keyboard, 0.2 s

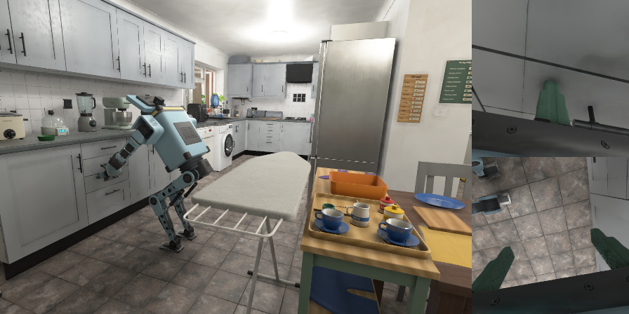R -832 295 2328, 0 100 0, -93 0 36, 110. L -1210 657 2119, -86 40 32, 35 -1 94, 0. Base. Camera 1207, 1 20 98, 100 -3 0

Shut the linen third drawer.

-
